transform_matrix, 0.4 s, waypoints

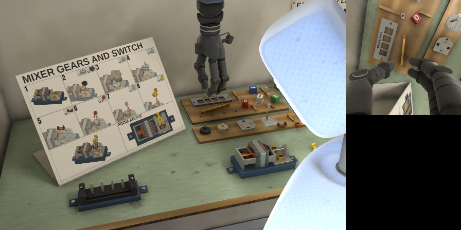R 664 -400 104, 1 0 -100, -96 26 -1, 29, tips 0 -30 177, 15 21 178, -15 21 178. Base. Camera -101 456 662, 64 -58 -50, -69 -72 -5
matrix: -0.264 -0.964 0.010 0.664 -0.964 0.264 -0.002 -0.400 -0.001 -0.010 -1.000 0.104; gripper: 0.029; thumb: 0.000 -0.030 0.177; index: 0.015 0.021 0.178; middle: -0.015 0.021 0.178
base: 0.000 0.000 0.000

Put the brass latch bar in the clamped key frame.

matrix: -0.289 -0.957 0.001 0.666 -0.957 0.289 0.003 -0.400 -0.003 0.000 -1.000 0.097; gripper: 0.021; thumb: 0.000 -0.024 0.177; index: 0.015 0.020 0.178; middle: -0.015 0.020 0.178
